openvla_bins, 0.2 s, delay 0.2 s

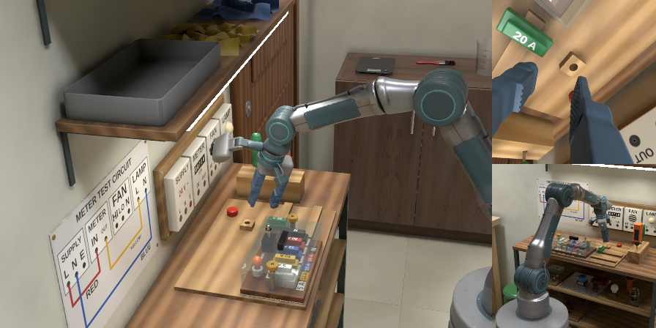R 23 96 1751, -28 77 58, -95 -15 -26, 42. Base. Camera 984, -4 -89 -45

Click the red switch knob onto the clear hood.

111 133 147 161 78 104 120 128 128 128
